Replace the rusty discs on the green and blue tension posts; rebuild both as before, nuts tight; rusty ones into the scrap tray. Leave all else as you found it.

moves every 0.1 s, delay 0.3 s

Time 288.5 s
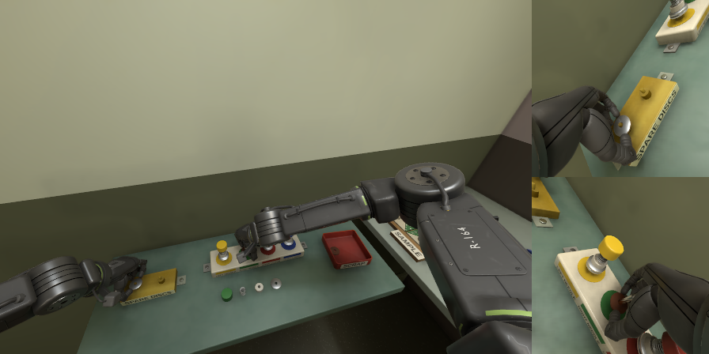C534 R486630346500600500438500579017t514519591i514559592m505537563r492534556l482533550e571557321 L418631322500600500486500401017t514482590i514441591m505463562r492466555l482467550e375564239

Rt500505499i500497498m500500497r500500498l500500498 Lt500497499i501502498m500500498r500500498l501500499
Rt500505499 Li500503498m500500497l501500498
Rt500505499i500496498m500500497r500500497l500500498 Lt501496499i501505499r500500497
Ri501495498m500500497l500500498 Lm500500497l500500498
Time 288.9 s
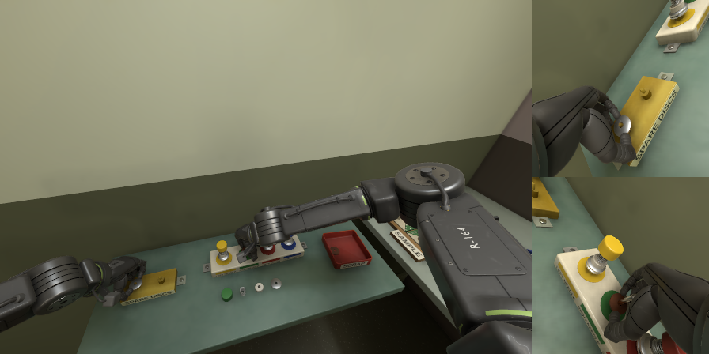C534 R486630346500600500438500579016t514517590i515555592m505537562r492534555l482533550e571557321 L418631322500600500486500401015t514481591i514444592m505463562r492466555l482467550e375564239

Rt500503499r500500498 Li501505499r500500498l500500498
Ri501495499m500500497r500500498l500500498 Lt500497499m500500497r500500498l500500498
Lr500500498l500500498
Rm500500497r500500498l500501498
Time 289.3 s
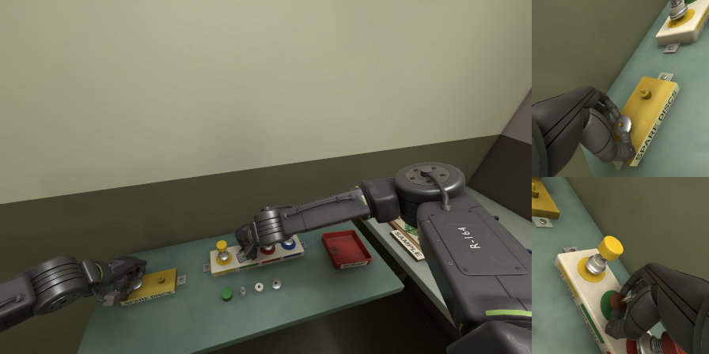C534 R486629346500600500438500579013t514520590i514556591m505537558r492534552l482533547e571557321 L418631323500600500486500401013t514480590i515444592m505463558r492466552l482467547e375564239

R500497499 L501498500m500500498r500499498l500499498
R500491499 L501492500
R500485499r499501499 L501486500
R500479499 L501480499
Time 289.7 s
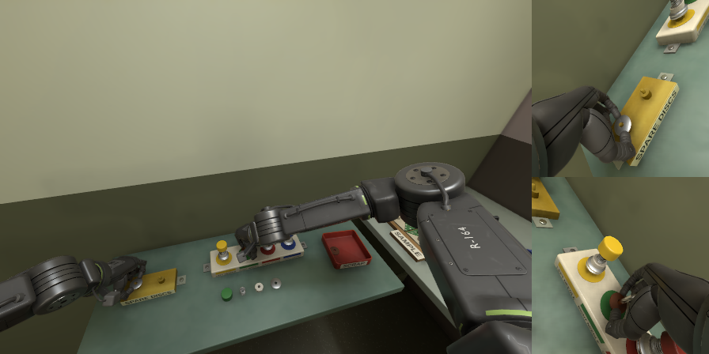C534 R486629346500600500438500579013t514521591i515556592m505537555r492534550l482534545e571557321 L418631323500600500486500401013t514479591i515444592m505463556r492466550l482467545e375564239

R501476499 L503478500
R501475500 L506478501
R501476500t499501499i500496499r500501500 L513480503
R500476499i500497499m500500501l500500501 L520481506
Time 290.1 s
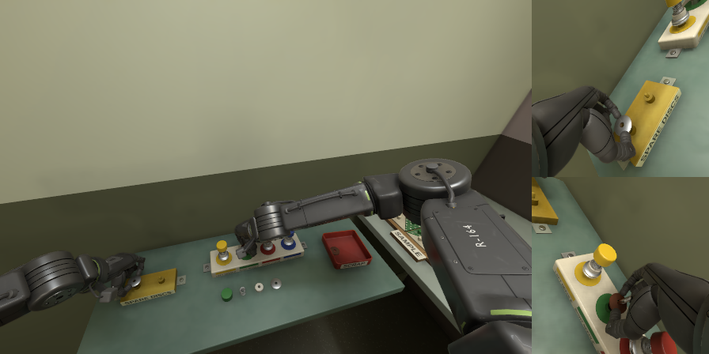C534 R486625346500600500438500579013t514521591i515556592m505537554r491534549l482534544e572555321 L418627322500600500486500401013t514479591i515444592m505463554r492465549l482466544e375563238

R505477500500501500500t500500499m500500502r500500501 L528482509
R515476501500504500500e512485495 L534484511e509494529
R529479502500507500500i501496498r500500501e524487490 L538487512
R544484503500509500500e537490484 L540488512
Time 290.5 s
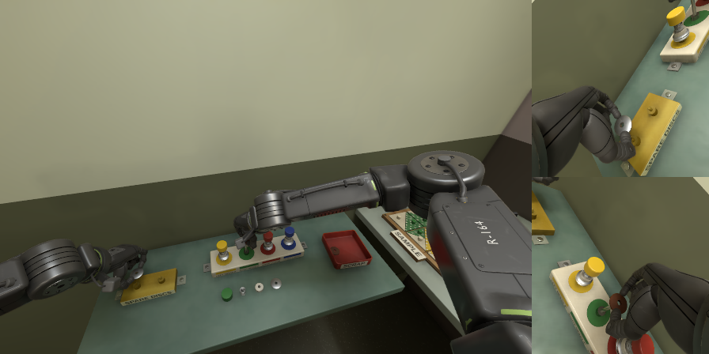C534 R486617346500600500438500579013t513521591i514556592m505537555r491535549l482534545e573551320 L422621324500600500486500401013t514479591i515444592m505463554r492465549l482466544e375561240

R555491504500510500500e544497479 L540490512
R561497505500510500500e549501474 L540491513
R563501505500510500500 L540492513
R563504505500509500500t499502499m500500501l501499501 L541493513
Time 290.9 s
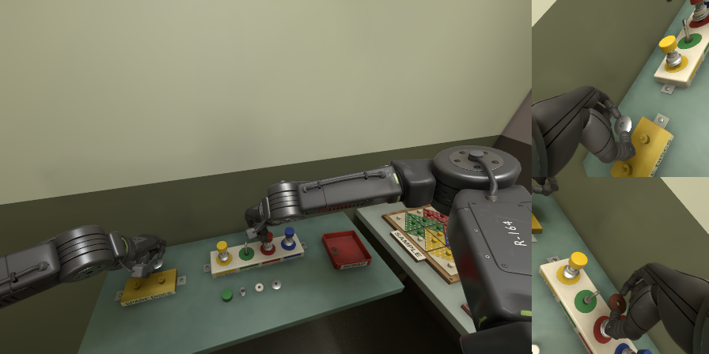C534 R496611347500600500445500583014t514520591i515555592m505537556r491535550l482534545e580548317 L434617328500600500486500401013t514479591i515444592m505463554r492465549l482466544e378560250

R563507504499510499500l501500500 L541494513
R563509504499510499500m500500499 L541495513
R563511504500510499500t499501499m500500499 L540496512
R562513504500509500500e533510463 L540497512e528499531
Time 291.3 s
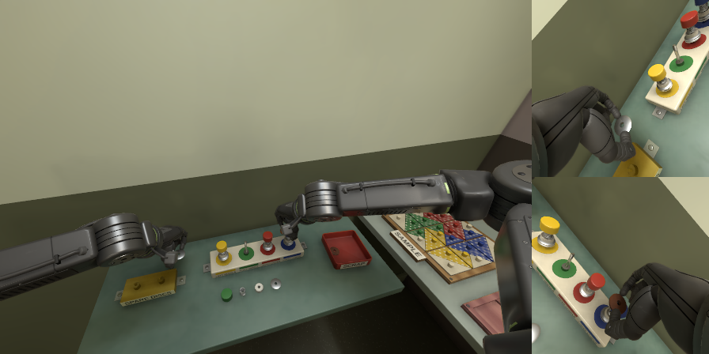C534 R516611349499600500454499589014t514520591i515555592m505537557r491535550l482534546e596549308 L447614333500600500486500401013t514479591i515444592m505463554r492465549l482466544e384560261

R561516504500509500500m500500501l500500501 L540498512
R560519504500509500500 L540498513
R555522504500510499500 L540499513
R549524503500510499500t500502499 L539500512
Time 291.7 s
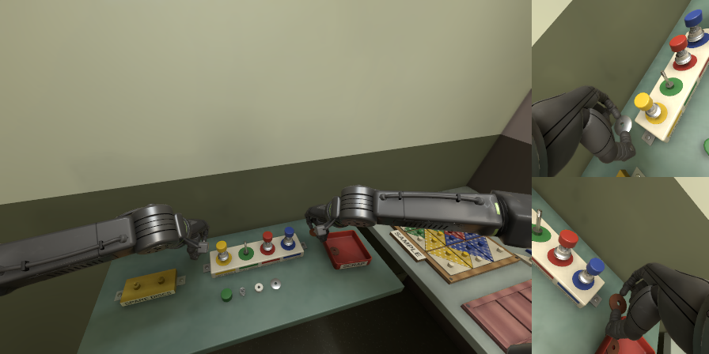C534 R537615351500600500464500593014t514520591i515556592m505537556r491535550l482534545e609553296 L460613337500600500486500401013t514479591i515444592m505463554r492465549l482466544e392561271

R539525502500510499500i501495498m500500499r500500499l500500499 L536501511
R527525501500510499500i501496498 L533502510
R516520500500508499500 L529504509e527502516
Rt499501499i500497499 L524505508
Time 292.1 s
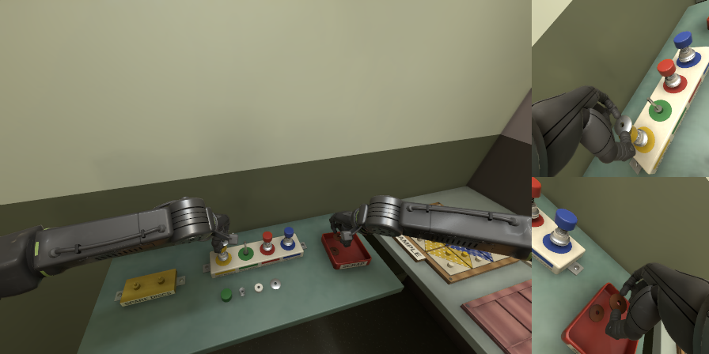C534 R554623353500600500474500597014t514520591i515556592m505537557r491535550l482534546e616556285 L473613342500600500486499401013t514479591i515444592m505463554r492465549l482466544e402561280

R502504499501502500500m500500501r500500501 L518507506
Rl501500501 L512508503
L507507501
R499499499
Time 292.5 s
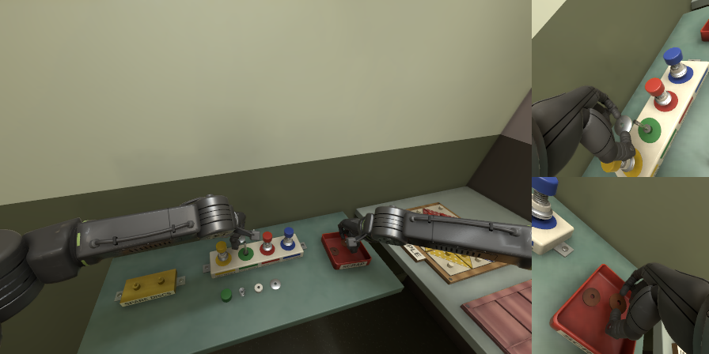C534 R560629353500600499482501598014t514520591i515556592m505537556r492535550l482534545e617558283 L483615345500600500486500401013t514479591i515444592m505463554r492465549l482466544e411562286

L501502499
hold
hold
hold
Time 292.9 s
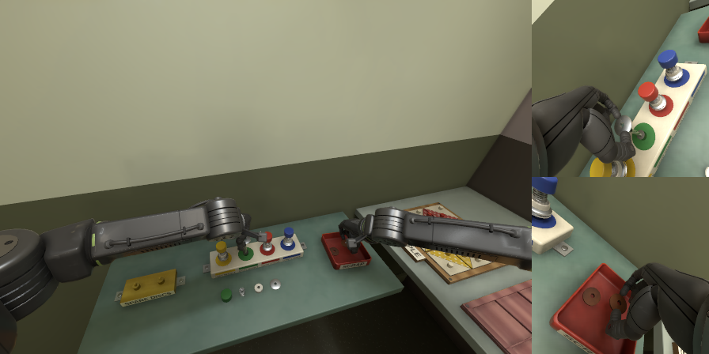C534 R560630353500600500483500598014t513520590i514556592m505537557r492535551l482534546e617558283 L485617346500600500486500401013t514479591i515444592m505463554r492465549l482466544e415564288

hold
hold
L498499499
R499499499
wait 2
R499499499
L499500498
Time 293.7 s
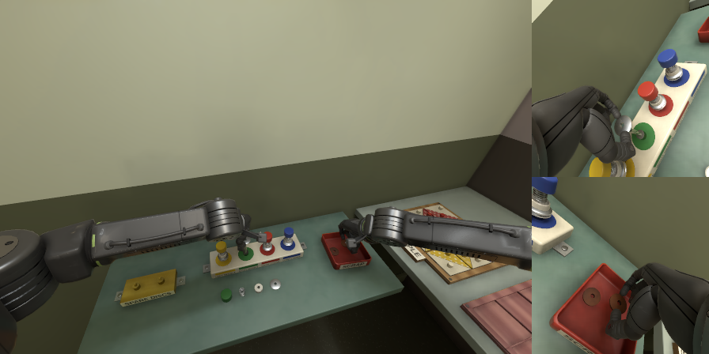C534 R560630353500600500483500598014t513520590i514556592m505537557r492535551l482534546e617558283 L485618346500600500486500401013t514479591i515444592m505463554r492465549l482466544e415564287

L498501498
L498504498
L499505499
L499506499
L500506499
L499507499
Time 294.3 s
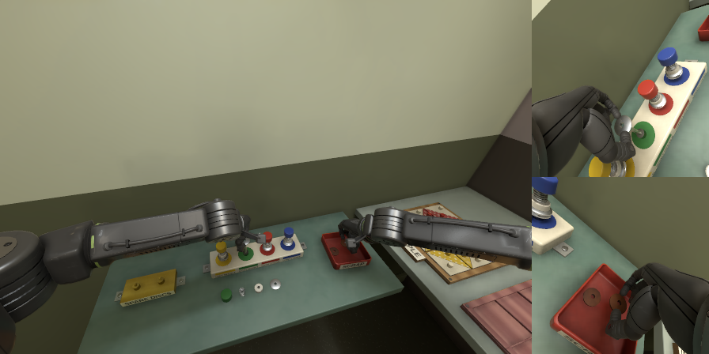C534 R560630353500600500483500598014t513520590i514556592m505537557r492535551l482534546e617558283 L485618346500600500486500401013t514479591i515444592m505463554r492465549l482466544e414564287

L499507499
L499507498
L499507498
L499507499
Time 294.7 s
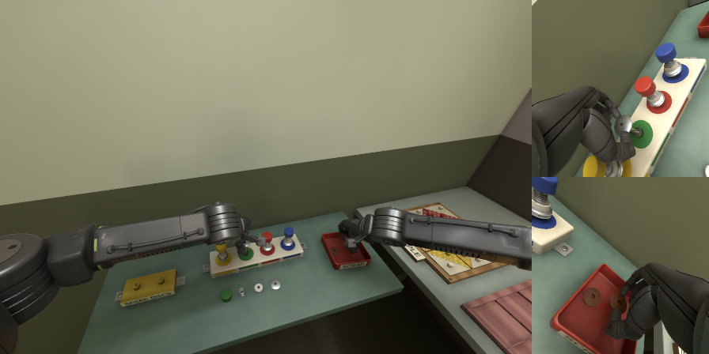C534 R560630353500600500483500598014t513520590i514556592m505537557r492535551l482534546e617558283 L485621346500600500486500401013t514479591i515444592m505463554r492465549l482466544e414566287

L499507499
L500498499
hold
L499494499
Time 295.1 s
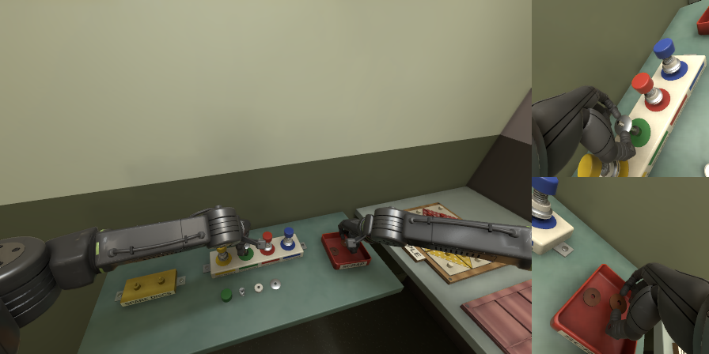C534 R560630353500600500483500598014t513520590i514556592m505537557r492535551l482534546e617558283 L485623346500600500486500401013t515479591i515444592m505463554r492465549l482466544e414567287

hold
hold
hold
hold
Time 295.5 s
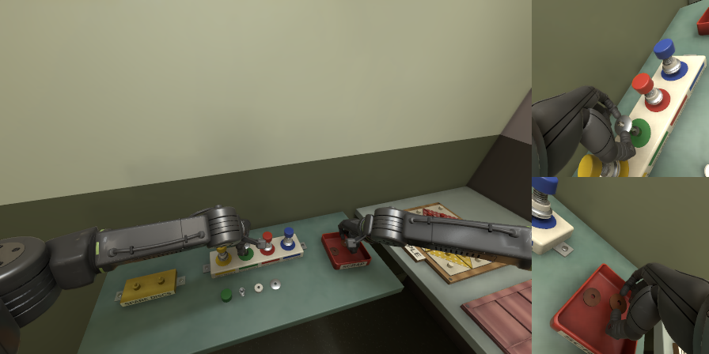C534 R560630353500600500483500598014t513520590i514556592m505537557r492535551l482534546e617558283 L485622346500600500486500401013t515479591i515444592m505463554r492465549l482466544e415567287

L499501499
L500503499
L500505499
L500506499
L499506499
L499506499t498498498m500499500r499499499
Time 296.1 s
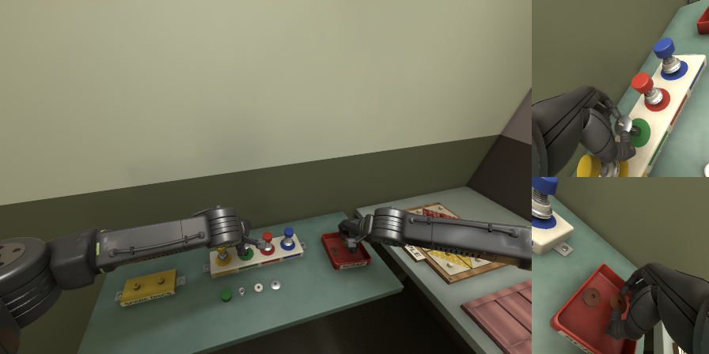C534 R560630353500600500483500598014t513520590i514556592m505537557r492535551l482534546e617558283 L485623346500600500486500401013t515479591i515444592m505463554r492465549l482466544e415567287

L499506499
L499507499
L499507499
L499507499
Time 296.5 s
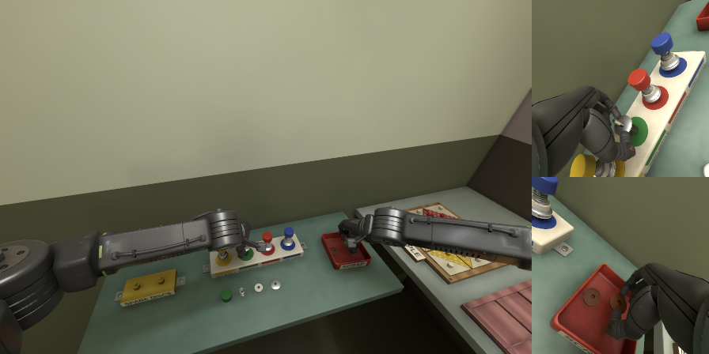C534 R560630353500600500483500598014t513520590i514556592m505537557r492535551l482534546e617558283 L485625346500600500486500401013t514479591i515444592m505463554r492465548l482466544e415569287

L499506499
L499506499
L499506499
L499506499
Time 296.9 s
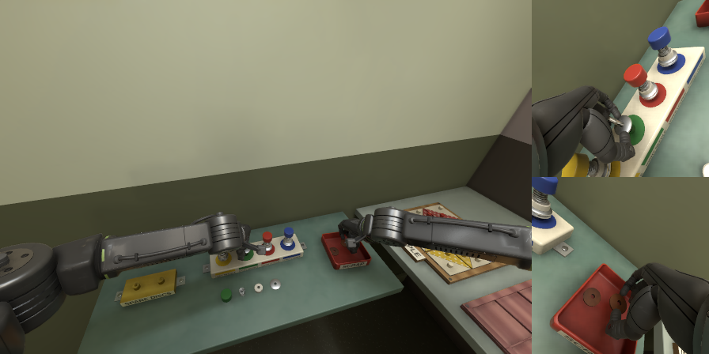C534 R560630353500600500483500598014t513520590i514556592m505537557r492535551l482534546e617558283 L485628346500600500486500401014t514479590i515444592m505462554r491464548l482466544e415570287

hold
L499502499
hold
hold
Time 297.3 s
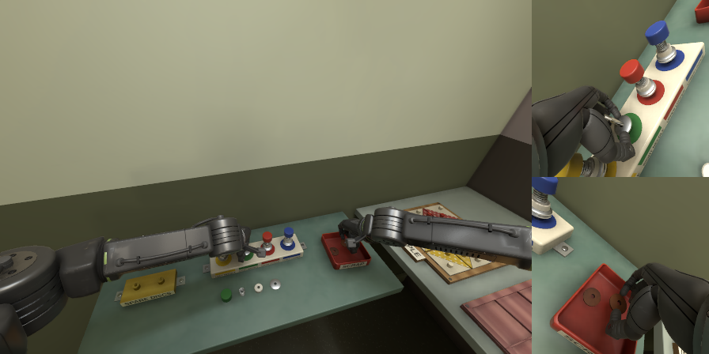C534 R560630353500600500483500598014t513520590i514556592m505537557r492535551l482534546e617558283 L485630346500600500486500401014t514479590i515444592m505462554r491464548l482466544e415571287

R499505499
R499510499
R499516499
R500518499
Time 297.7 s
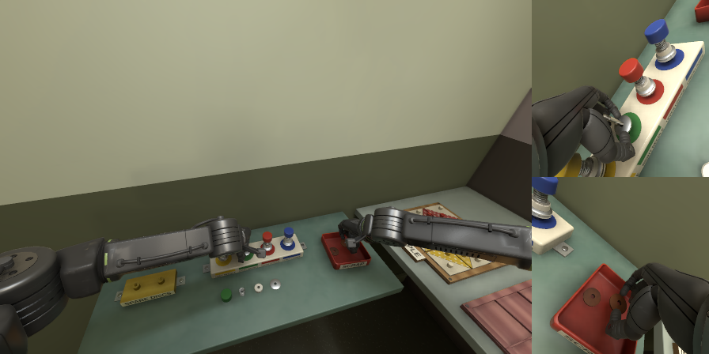C534 R560630353500600500483500598014t513520590i514556592m505537557r492535551l482534546e617558283 L485630346500600500486500401014t514479590i515444592m505462554r491464548l482466544e415572287

R500517499
R500513499
R499508499
hold
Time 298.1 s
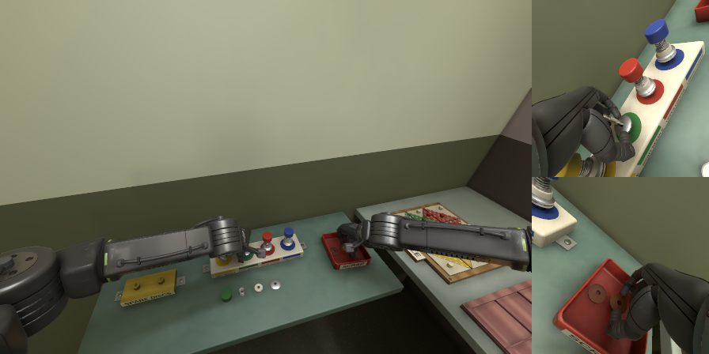C534 R560635353500600500483500598014t513520590i514556592m505537557r492535551l482534546e616559285 L485630346500600500486500401014t514479590i515444592m505462554r491464548l482466544e415572287

hold
hold
Ri500497499 Lt500498499i500504498
Rt500501500i500499500 Lt500499500i500501500
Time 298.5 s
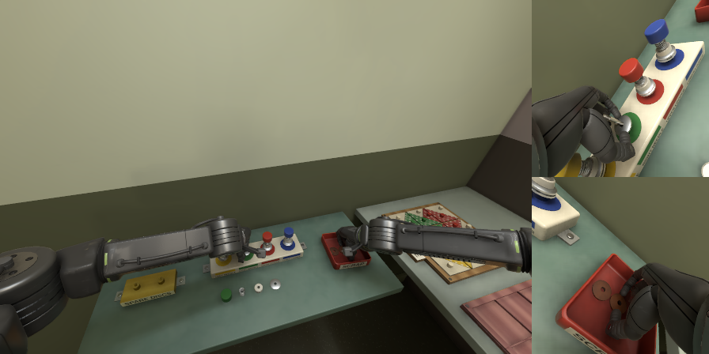C534 R560638353500600500483500598014t513520590i514556592m505537557r492535551l482534546e616560286 L485630346500600500486500401014t514479590i515444592m505462554r491464548l482466544e415572287

Rt500499500i500501500 Lt500501500i500499500
Rt500498500i500502500 Lt499502500i500499500
Rt500497500i500502500 Lt499503500i500498500
Ri500502500 Li500497500
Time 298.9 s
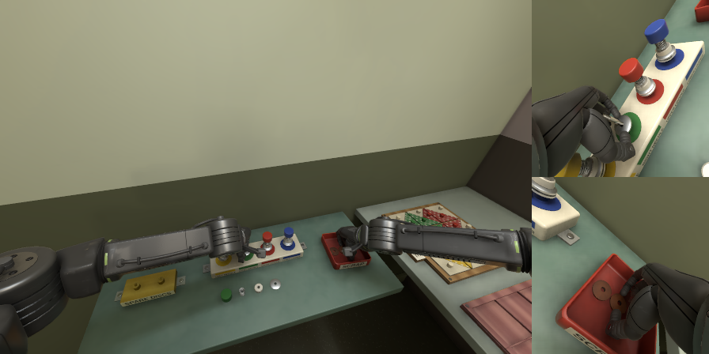C534 R560638353500600500483500598014t513520591i514556592m505537557r492535551l482534546e616560286 L485630346500600500486500401014t514479591i514443592m505462554r491464548l482466544e415572287

Rt500499500i500503500 Lt499506500i499493500m500500501r500500501l500500501
Rt500501500 Lt500504500m500501504r500502503
Rm500500502r500500501l500500501 Lm500501506l501502503
Li500499500m500500505r500502503l501502503
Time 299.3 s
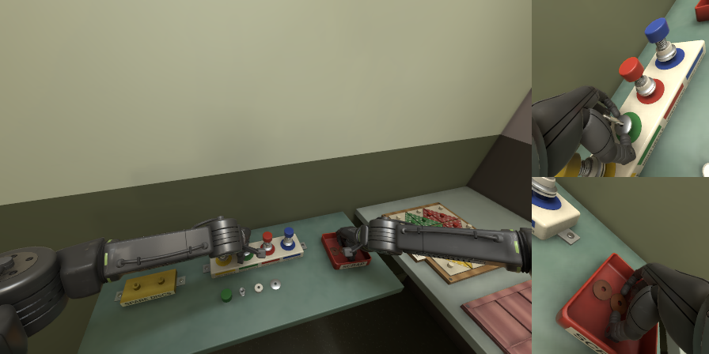C534 R560638353500600500483500598018t513517591i514558592m505537557r492535551l482534546e616560286 L485630346500600500486500401018t513482591i514441592m505462554r491464548l482466544e415572286

R500497499 L500498499m500500504r500501503
R500486499l500499501 L500489499
R497474498500499500500t500497500i499503500m500500501r500500501 L500478499r500500502l500500502
R486469492500496500500t500496500i499504500m500500502r500499502l500500501 L499467499e497480502
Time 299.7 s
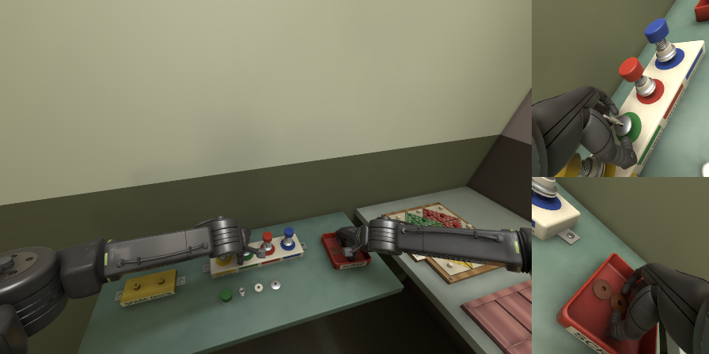C534 R560638353500600500483500598018t513518591i514560592m505537559r492535552l482534547e616560286 L485630346500600500486500401024t513486591i514435592m505463560r491467552l482468547e415572287

R472471486500492500500m500500503r500499503l500500501 L497460498
R459478479500488500500l500500501 L487461493r500499501l500500501
R449485475500487500500l500500501 L475465486
R444490472500486500500r500500501 L461471479
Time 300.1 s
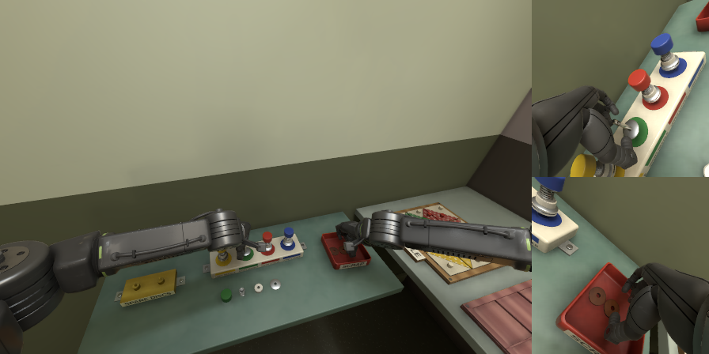C534 R557631352500600500480500598022t513515591i513563592m505537560r492534553l482534548e617559284 L485623346500600500486500401024t513486591i514435592m505463562r491467554l482468549e415569287

R442494471500486500500e480496530 L452476474e456484472
R441497471500486500500l501500501e475495535 L447480472
R441499471500487500500 L445484470
R442502470500487500500 L444487469
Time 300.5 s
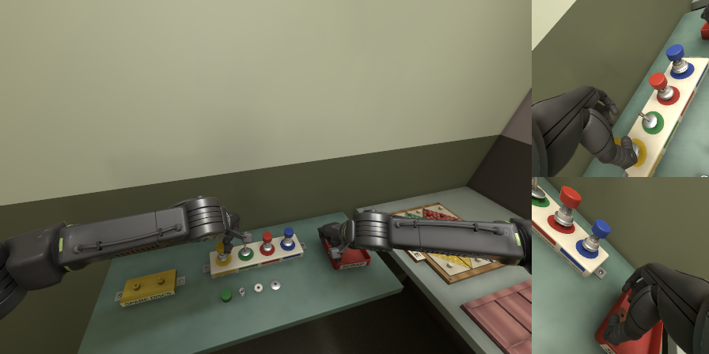C534 R541626344500600500466500594024t513514591i513564592m505537562r492534555l482534549e614558288 L476612341500600500486500401024t513486591i514435592m505463562r492466555l482468550e407562284

R443505471500487500500l500499501 L443489469
R447508473500487501500 L442491469
R453511476500487501500e463505530 L443493470
R465515482500488501500e470506522 L447496471
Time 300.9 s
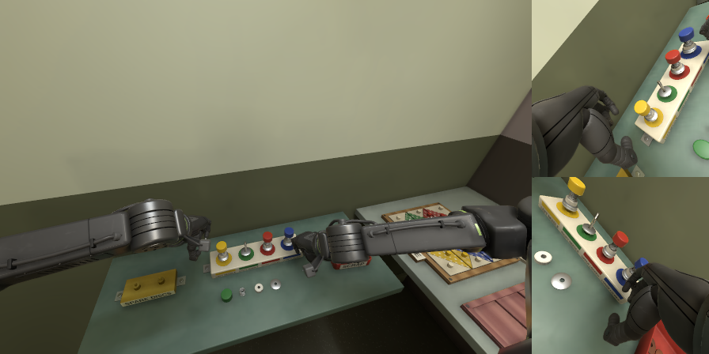C534 R523626335501600500453500588024t513514591i513564592m505537562r492534556l482533550e606557300 L459607332500600501486501401024t513486591i514435592m505463562r492466555l482468550e392558271

R478518488500491500500e481509514 L452499474
R490514493e490508507 L462504479
R497508497 L472508484
R499503499500499501500 L484507490
